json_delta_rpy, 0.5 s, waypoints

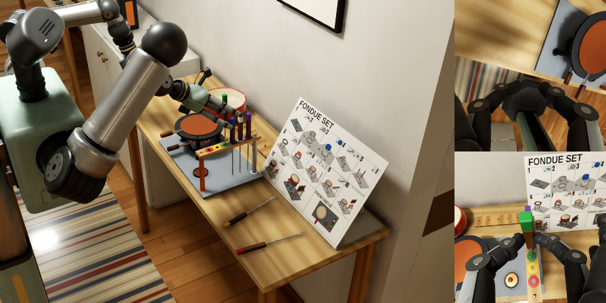R 574 -5 312, 82 -3 -58, -2 -100 1, 9, tips 0 -16 145, 23 88 140, 0 11 146, -23 88 140. L 489 425 201, 24 -24 -94, 25 -92 30, 21, tips 0 20 145, 23 -103 129, 0 -19 147, -23 -102 129. Base. Camera -68 -1207 1135, 39 71 -59, 87 -49 -1

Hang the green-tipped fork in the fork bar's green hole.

{"right": {"position": {"x": -0.4, "y": 0.7, "z": -81.6}, "rotation": {"roll": 0.2, "pitch": 0.4, "yaw": 0.0}, "grip": 0.00, "thumb": {"thumb_x": 0.0, "thumb_y": 3.9, "thumb_z": -1.3}, "middle": {"middle_x": 0.0, "middle_y": -6.1, "middle_z": -2.3}, "ring": {"ring_x": 0.0, "ring_y": -1.1, "ring_z": 0.9}}, "left": {"position": {"x": 0.0, "y": -0.2, "z": 0.0}, "thumb": {"thumb_x": 0.0, "thumb_y": 0.4, "thumb_z": -0.1}, "index": {"index_x": 0.0, "index_y": 0.3, "index_z": 0.4}, "middle": {"middle_x": 0.0, "middle_y": 0.7, "middle_z": -0.1}, "ring": {"ring_x": 0.0, "ring_y": 0.2, "ring_z": 0.1}}, "base": {"forward": 0.0, "left": -0.1, "turn_left": 0.0}}
